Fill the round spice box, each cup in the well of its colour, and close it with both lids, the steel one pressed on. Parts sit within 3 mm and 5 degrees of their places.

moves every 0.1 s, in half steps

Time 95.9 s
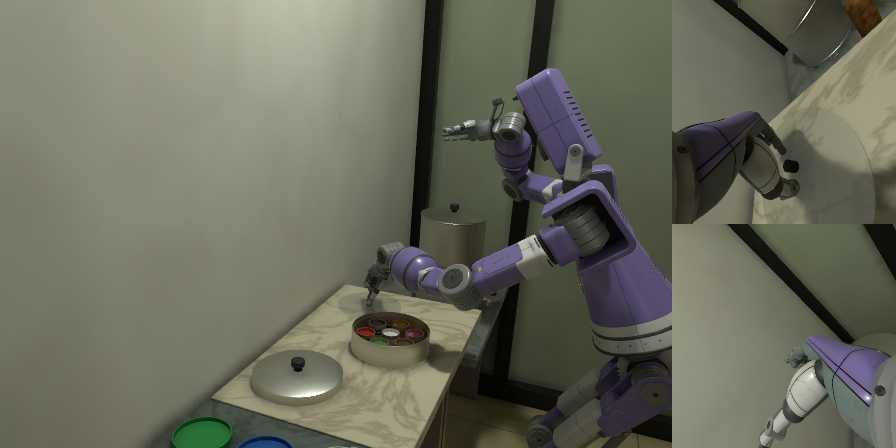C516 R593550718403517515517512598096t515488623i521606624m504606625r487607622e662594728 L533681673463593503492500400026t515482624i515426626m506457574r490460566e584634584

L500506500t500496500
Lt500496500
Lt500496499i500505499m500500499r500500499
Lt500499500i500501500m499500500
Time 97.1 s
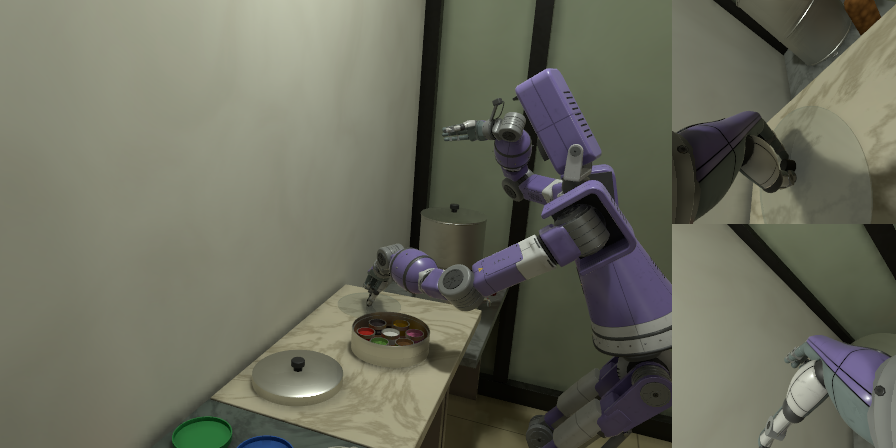C516 R593550718403517515517512598096t515488623i521606624m504606625r487607622e662594728 L533682673463593503492500400007t515470624i516438625m506457575r490460566e584634584

Lt500496500i500504500
Lt500498499i500503499m500500499
Lt500492498i501509497m500500497r500500498
Lt501486495i502514494r500500497
Lt501484495i502515494m500500497
Lt501483495i502515495m500500497r500500497
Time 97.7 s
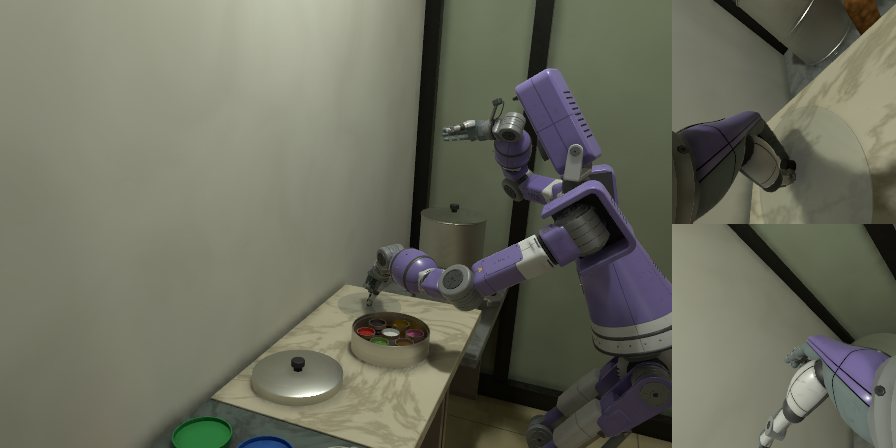C516 R593550718403517515517512598096t515488623i521606624m504606625r487607622e662594728 L533682673463593503492500400005t515468624i516441625m506457572r490460564e584634584

Lm500500497r500500497
Lm500500497
Lm500500497r500500497
hold
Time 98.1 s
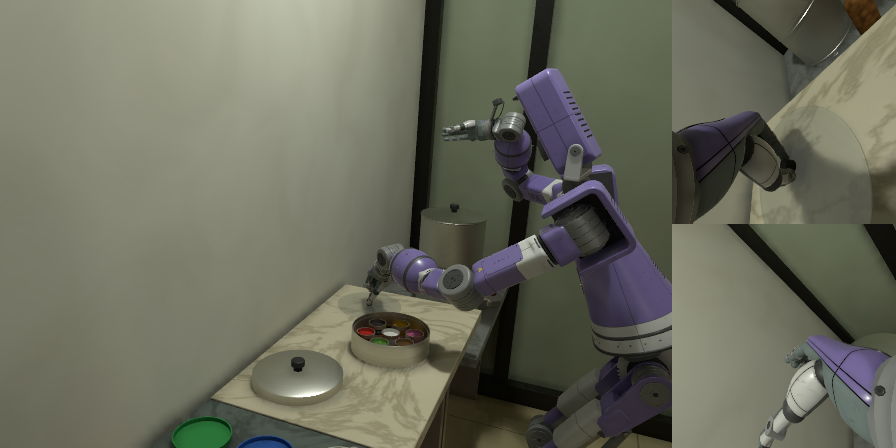C516 R593550718403517515517512598096t515488623i521606624m504606625r487607622e662594728 L533682673463593503492500400005t515468624i516440625m506456568r490460560e584634584

L500496500i503516494m500500497r500499497
L500480500
L501458496500498500500m500500497
L502438484500496500500m500500497r500499499
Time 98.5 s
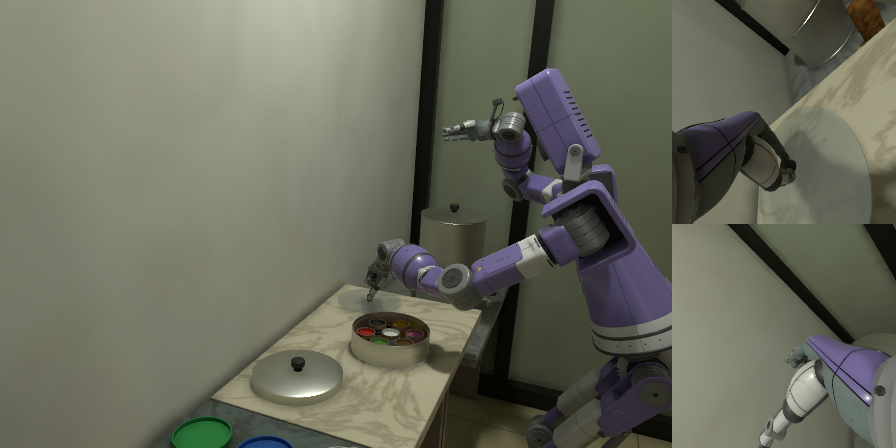C516 R593550718403517515517512598096t515488623i521606624m504606625r487607622e662594728 L534676672463593503493500400005t515468624i516440625m506456565r490459557e584633584

L505428468500494500500
L507430444500492500500
L510442423500490500500m500499499r500499499
L513458407500490498500
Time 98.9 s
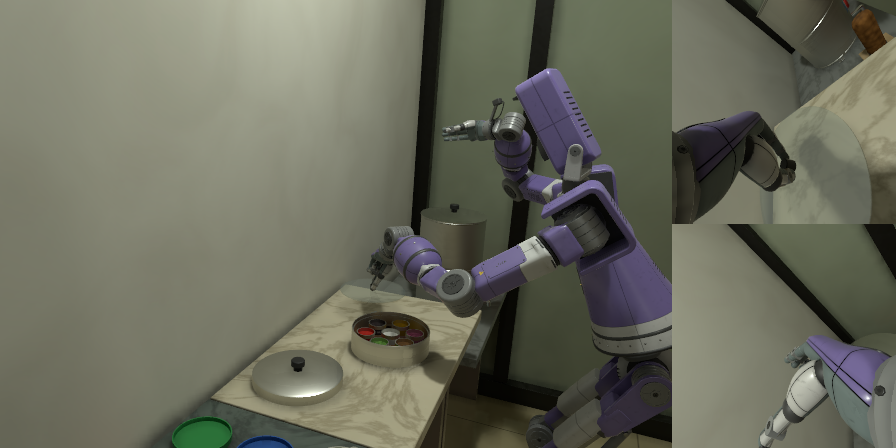C516 R593550718403517515517512598096t515488623i521606624m504606625r487607622e662594728 L535663660462593501499500400005t515468624i516440625m507456563r490458556e581633572

L513470401500490498500e499502405
L514480397498490500500
L514486397498490500500
L514492397500490498500
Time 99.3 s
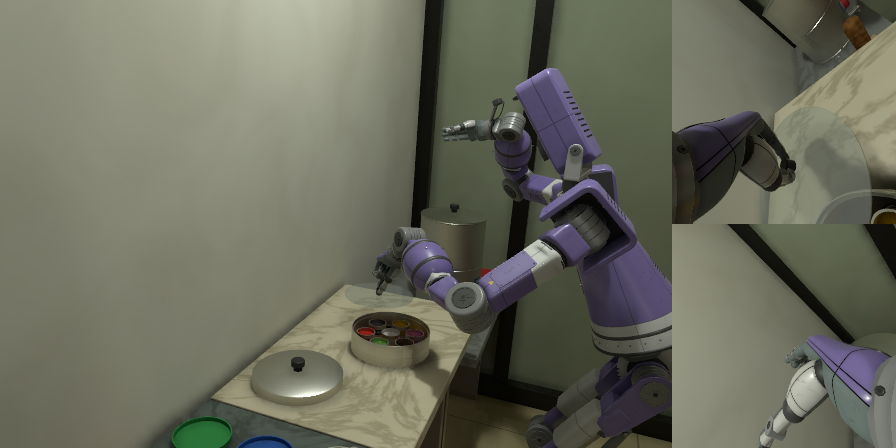C516 R593550718403517515517512598096t515488623i521606624m504606625r487607622e662594728 L538659638462593498506500400005t515468624i516440625m507455563r490457556e582633552

L514496399500490498500
L514502397498490498500
L514504399498490500500
L513506401500490500500
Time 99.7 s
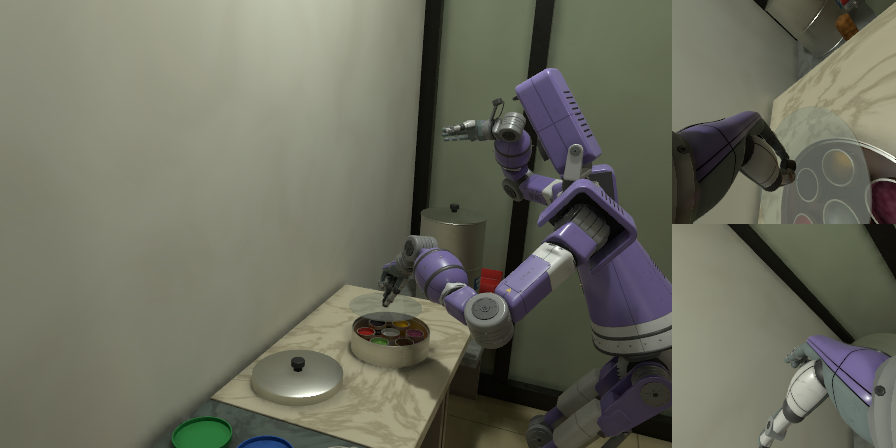C516 R593550718403517515517512598096t515488623i521606624m504606625r487607622e662594728 L541659617463593495513500401005t515468624i516440625m507455562r490457556e588632532

L513510405500492500500
L510514423500494498500t503484495
L507514442500494500500
L503508468498496500500
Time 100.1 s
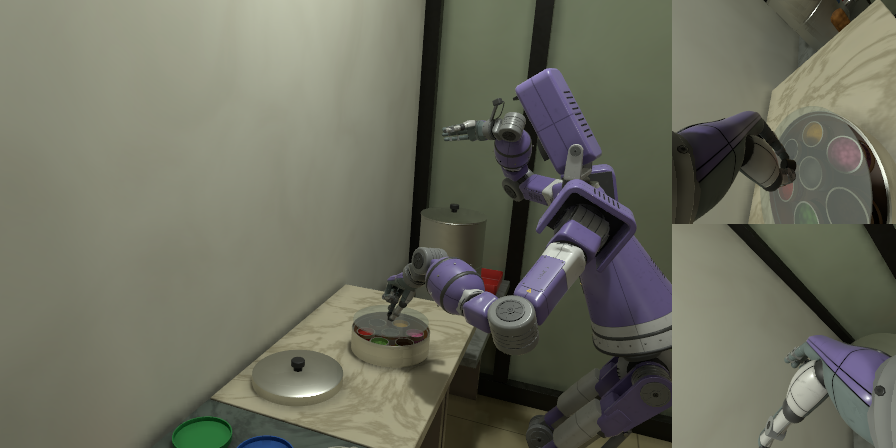C516 R593550718403517515517512598096t515488623i521606624m504606625r487607622e662594728 L543661603463593494517501402005t515468624i516440625m507455562r490457556e596627516

hold
L500500500
hold
hold
